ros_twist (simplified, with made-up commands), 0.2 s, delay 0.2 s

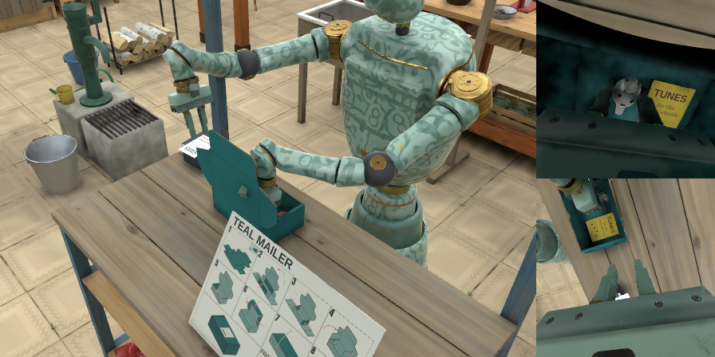R 615 -230 238, 1 32 -95, 100 -2 0, 28. L 567 -26 24, 18 1 -98, 6 -100 0, 37. Base. Camera 1201 858 1001, -48 -63 -61, -79 61 -1

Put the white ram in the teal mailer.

right_twist: {linear: {x: 0.014, y: 0.030, z: -0.017}, angular: {x: 0.02, y: -0.04, z: 0.09}}
right_gripper: {position: 0.048}
left_twist: {linear: {x: 0.002, y: -0.001, z: 0.001}, angular: {x: 0.00, y: 0.00, z: 0.00}}
left_gripper: {position: 0.048}
cmd_vel: {linear: {x: 0.000, y: 0.000}, angular: {z: 0.00}}
